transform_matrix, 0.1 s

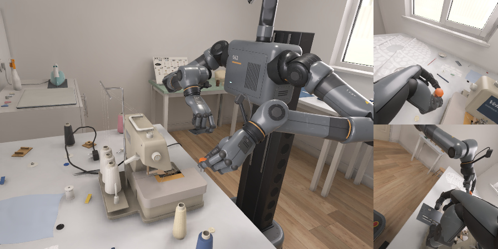R 375 68 941, -1 0 -100, 4 100 0, 24, tips 18 19 108, 26 73 109, 6 45 64, -14 43 56. L 517 301 967, 41 -59 -69, -72 -68 15, 6, tips 17 -31 123, 25 -62 124, 6 -45 64, -14 -43 56. Base. Camera 865 755 1312, -48 -79 -38, -86 50 6
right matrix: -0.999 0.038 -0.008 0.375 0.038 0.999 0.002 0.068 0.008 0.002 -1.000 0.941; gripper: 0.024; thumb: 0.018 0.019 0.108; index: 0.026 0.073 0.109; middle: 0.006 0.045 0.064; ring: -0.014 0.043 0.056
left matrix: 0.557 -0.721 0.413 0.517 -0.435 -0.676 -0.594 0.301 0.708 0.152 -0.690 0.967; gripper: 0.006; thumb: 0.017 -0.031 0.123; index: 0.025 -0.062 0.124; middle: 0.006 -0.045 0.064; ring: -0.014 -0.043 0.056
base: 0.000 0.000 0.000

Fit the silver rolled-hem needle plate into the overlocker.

right matrix: -0.999 0.038 -0.004 0.373 0.038 0.999 0.001 0.070 0.005 0.000 -1.000 0.943; gripper: 0.008; thumb: 0.019 0.029 0.105; index: 0.025 0.063 0.106; ring: -0.013 0.042 0.057
left matrix: 0.554 -0.721 0.415 0.514 -0.434 -0.676 -0.595 0.303 0.710 0.150 -0.688 0.968; gripper: 0.000; thumb: 0.019 -0.043 0.120; index: 0.024 -0.050 0.120
base: 0.006 0.000 -0.017
